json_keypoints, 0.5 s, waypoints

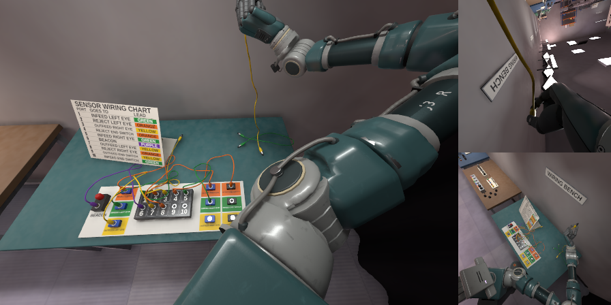R 407 -551 615, 62 -43 65, 59 80 -4, 2, tips 16 36 124, 16 60 126, 7 45 62, -10 43 56, -22 42 50. Base. Head -53 55. Camera 94 -64 705, 35 -45 -82, -80 -61 0
{"arm": {"points": [332.3, -499.1, 536.7, 400.5, -559.8, 615.4, 413.5, -542.1, 614.6], "thumb": [15.6, 35.6, 124.4], "index": [16.2, 60.0, 125.6], "middle": [6.7, 45.1, 62.3], "ring": [-10.2, 43.4, 55.9], "little": [-22.1, 42.3, 50.5]}, "base": [0.0, 0.0, 0.000], "head": [-0.919, 0.957]}

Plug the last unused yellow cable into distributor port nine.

{"arm": {"points": [354.8, -468.8, 633.9, 425.2, -526.8, 712.5, 436.5, -510.4, 712.0], "thumb": [16.0, 47.9, 120.7], "index": [17.4, 47.3, 121.3], "middle": [6.7, 45.2, 62.9], "ring": [-10.4, 42.8, 55.7], "little": [-21.5, 41.8, 50.9]}, "base": [0.0, 0.1, 0.000], "head": [-0.919, 0.955]}
